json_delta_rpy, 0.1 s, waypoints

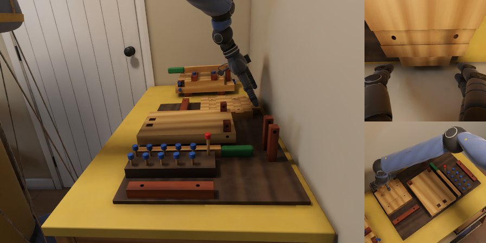R 1025 -83 80, 44 -11 -89, 32 95 4, 152, tips 0 -89 177, 15 88 178, -15 87 178. Base. Camera 605 -980 394, 12 91 -40, 98 -17 -8

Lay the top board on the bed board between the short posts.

{"arm": {"position": {"x": 10.1, "y": -3.0, "z": -27.8}, "rotation": {"roll": -0.1, "pitch": -0.1, "yaw": 0.0}, "thumb": {"thumb_x": 0.0, "thumb_y": -0.3, "thumb_z": 0.0}, "index": {"index_x": 0.0, "index_y": 0.5, "index_z": -0.2}, "middle": {"middle_x": 0.0, "middle_y": 0.4, "middle_z": -0.1}}}
